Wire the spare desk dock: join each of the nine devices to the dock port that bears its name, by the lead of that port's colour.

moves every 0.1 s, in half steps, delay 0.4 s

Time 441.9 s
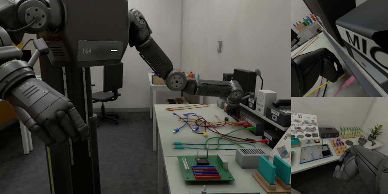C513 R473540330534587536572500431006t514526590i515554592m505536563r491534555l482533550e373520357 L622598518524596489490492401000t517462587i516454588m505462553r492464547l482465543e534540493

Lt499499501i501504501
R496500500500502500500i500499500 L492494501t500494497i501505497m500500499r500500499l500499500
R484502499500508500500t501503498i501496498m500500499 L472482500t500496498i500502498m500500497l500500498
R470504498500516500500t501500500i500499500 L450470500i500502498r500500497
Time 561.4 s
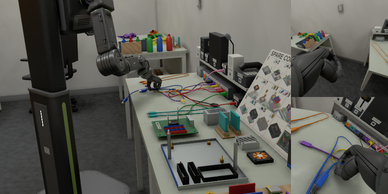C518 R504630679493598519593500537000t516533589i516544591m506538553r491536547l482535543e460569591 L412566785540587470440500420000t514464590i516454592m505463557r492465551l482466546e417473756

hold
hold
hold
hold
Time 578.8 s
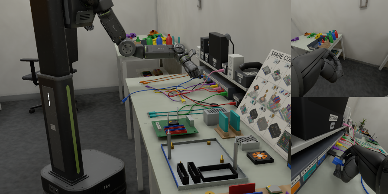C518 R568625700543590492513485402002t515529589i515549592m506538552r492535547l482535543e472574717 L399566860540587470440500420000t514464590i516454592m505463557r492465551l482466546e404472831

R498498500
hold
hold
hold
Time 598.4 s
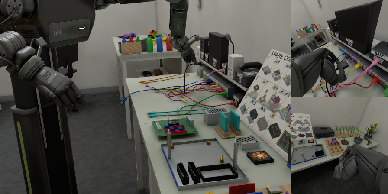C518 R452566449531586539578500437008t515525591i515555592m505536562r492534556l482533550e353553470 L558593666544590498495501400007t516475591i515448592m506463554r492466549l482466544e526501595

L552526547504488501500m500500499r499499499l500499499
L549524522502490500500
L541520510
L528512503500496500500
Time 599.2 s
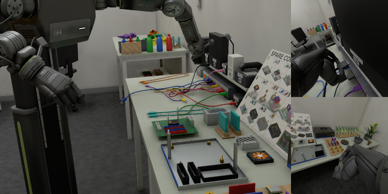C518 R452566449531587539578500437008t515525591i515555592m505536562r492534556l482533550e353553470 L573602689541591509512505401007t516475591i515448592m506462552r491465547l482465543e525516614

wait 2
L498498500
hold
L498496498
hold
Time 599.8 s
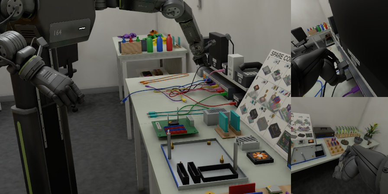C518 R452566449531587539578500437008t515525591i515555592m505536562r492534556l482533550e353553470 L574603689541591510513505401007t516475591i515448592m506462552r491465547l482465543e525517615

L498498500
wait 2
L502496498498504502500
L507496497497506504500
L507496497t500475482i506525480r500499500
L504498499498504502500
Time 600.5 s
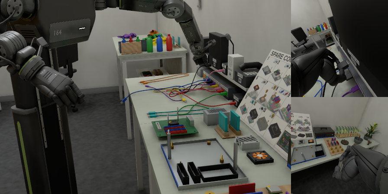C518 R452566449531587539578500437008t515525591i515555592m505536562r492534556l482533550e353553470 L574603689541591510513505401007t516475591i515448592m506462552r491465547l482465543e525517615

hold
L498498500
hold
hold
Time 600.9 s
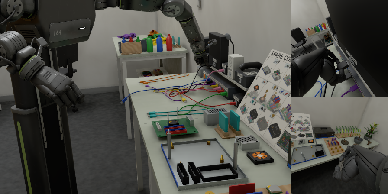C518 R452566449531587539578500437008t515525591i515555592m505536562r492534556l482533550e353553470 L575602688540592507510504401007t514475591i515448593m506462552r491464547l482465543e525516616

hold
L498498500499494496500
L498498500498488491500
L500500500497480485500
L500500500495476483500
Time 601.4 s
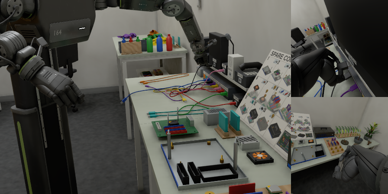C518 R452566449531587539578500437008t515525591i515555592m505536562r492534556l482533550e353553470 L575602688540592507509503400007t512474591i515447593m506462552r491464547l482465543e525515617

L498500498497478483500
L498500498498484487500t504477484i506526479
L498500500500490492500
L498498502499494496500
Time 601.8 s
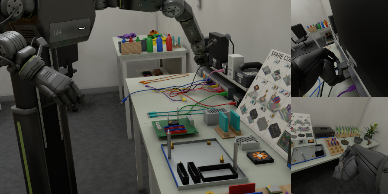C518 R452566449531587539578500437008t515525591i515555592m505536562r492534556l482533550e353553470 L576602688545589509520500402007t512474591i515447593m506462552r491464547l482465543e525517615

hold
L498498500
hold
hold
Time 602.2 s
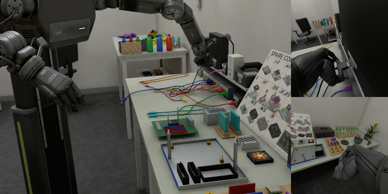C518 R452566449531587539578500437008t515525591i515555592m505536562r492534556l482533550e353553470 L576602688550586512528497404007t512474591i515447593m506462552r491464547l482465543e525518613

L500498500
L500496498500498498500
L502496500
L502498500
L502498500
L504498501
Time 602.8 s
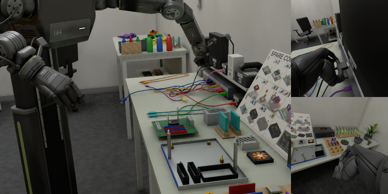C518 R452566449531587539578500437008t515525591i515555592m505536562r492534556l482533550e353553470 L576602688550585513529497404007t512474591i515447593m506462552r491464547l482465543e525518613

L504498501
L506498501
L506498501
L506496501500500498500
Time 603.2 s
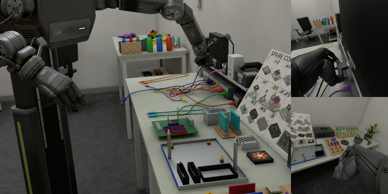C518 R452566449531587539578500437008t515525591i515555592m505536562r492534556l482533550e353553470 L577602688551585513529497404007t512474591i515447593m506462552r491464547l482465543e525519613

hold
L504498501
hold
hold
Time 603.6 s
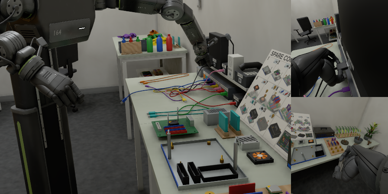C518 R452566449531587539578500437008t515525591i515555592m505536562r492534556l482533550e353553470 L578602688551585513529497404007t511474591i515447593m506462552r491464547l482465543e525519614

L506496499501500494500t507476483i506527477
L508496500502500490500t508475482i507528476
L511496498502500488500
L513496498504500491500
L513498498i507529475
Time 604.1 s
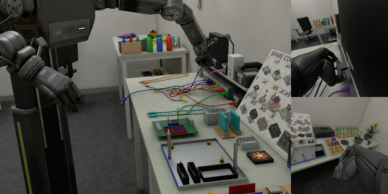C518 R452566449531587539578500437008t515525591i515555592m505536562r492534556l482533550e353553470 L578602688551585513529497404007t510474591i515447593m506462552r491464547l482465543e525520613

hold
Lt507473481
hold
hold
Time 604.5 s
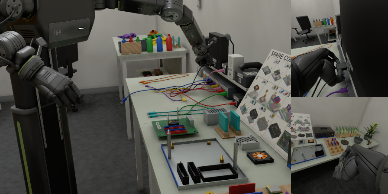C518 R452566449531586539578500437008t515525591i515555592m505536562r492534556l482533550e353553470 L579601688556581515529497404007t511474590i515446593m506462552r491464547l482465543e525522611

L510500502502504498500
L512502502505506497500
L514502503507508497500
L518502501505506497500
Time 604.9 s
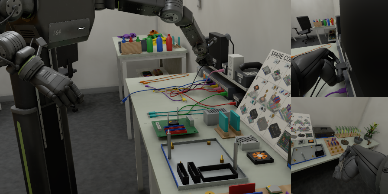C518 R452566449531586539578500437008t515525591i515555592m505536562r492534556l482533550e353553470 L579601688556581515530498405006t511473590i515446593m506462552r491464547l482465543e525522611

hold
hold
hold
hold
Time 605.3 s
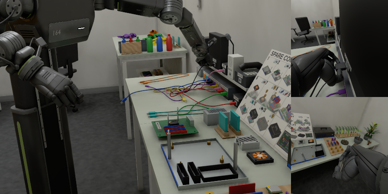C518 R452566449531586539578500437008t515525591i515555592m505536562r492534556l482533550e353553470 L580601688558580516527500404006t510473590i515445593m506462552r491464547l482465543e524524610

L513498498
L516498499
hold
L515498499
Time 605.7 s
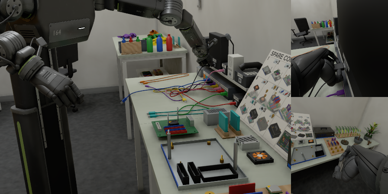C518 R452566449531587539578500437008t515525591i515555592m505536562r492534556l482533550e353553470 L581602688558580516526500404006t509473590i515445593m506462552r491464547l482465543e524525611

hold
hold
hold
hold
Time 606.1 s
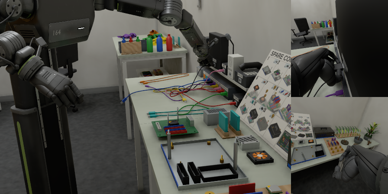C518 R452566449531587539578500437008t515525591i515555592m505536562r492534556l482533550e353553470 L582601688558580516526500404006t509472589i515445593m506462552r491464547l482465543e524525611

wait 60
L502500500
L498502502t509476484i507530477
L496502501
Lt508477485i507529478
Li506529479
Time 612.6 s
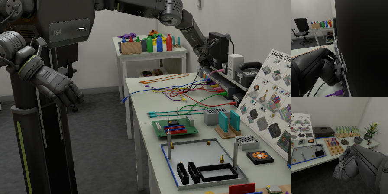C518 R452566449531587539578500437008t515525591i515555592m505536562r492534556l482533550e353553470 L582601688558580516526500404006t509472589i515445593m506462552r491464547l482465543e524525611

hold
Lt506477485
hold
hold
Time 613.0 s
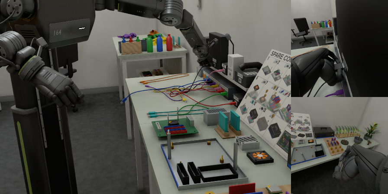C518 R452566449531587539578500437008t515525591i515555592m505536562r492534556l482533550e353553470 L581602688558580516526500403006t511473590i515445593m506462552r491464547l482465543e524525611

hold
hold
hold
L488496500
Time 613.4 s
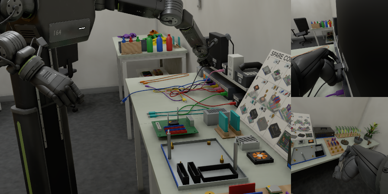C518 R452566449531587539578500437008t515525591i515555592m505536562r492534556l482533550e353553470 L581602688558580516526500403006t511472590i515445593m506462552r491464547l482465543e524525611

L472492497
L451478490
L439462478500502500500
L432452450499510504500
L432452418498518508500e506420426
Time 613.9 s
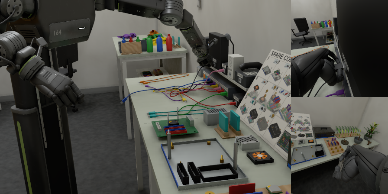C518 R452566449531587539578500437008t515525591i515555592m505536562r492534556l482533550e353553470 L580601688559579516526500403006t511473590i515445593m506462552r491464547l482465543e524524609

L437458392498524510500
L446470378498530512500
L462486368498536512500
L479502368498542510500
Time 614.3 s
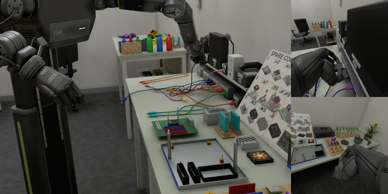C518 R452566449531587539578500437008t515525591i515555592m505536562r492534556l482533550e353553470 L569594680558581512521500402006t511473590i515445593m506462552r491464547l482465543e526512599

L499522367498548508500e475506420
L513538372499552504500e475524432
L522550376499554504500
L526558385500550502500
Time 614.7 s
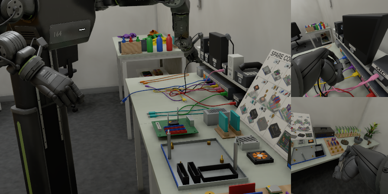C518 R452566449531587539578500437008t515525591i515555592m505536562r492534556l482533550e353553470 L561591654553584498496500400006t511473590i515445593m506462552r491464547l482465543e523504582

L525568401500544502500
L523578423500536500500
L521588443498528500500e483578495
L521592455498522500500e484580507
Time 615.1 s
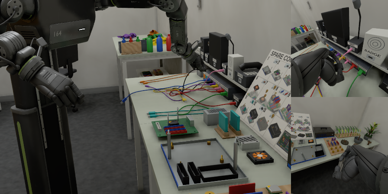C518 R452566449531587539578500437008t515525591i515555592m505536562r492534556l482533550e353553470 L565600631548586482465500406006t511473590i515445593m506462552r491464547l482465543e519510570

L517590465498518500500
L513580474500514500500
L509562483
L506548491500504500500
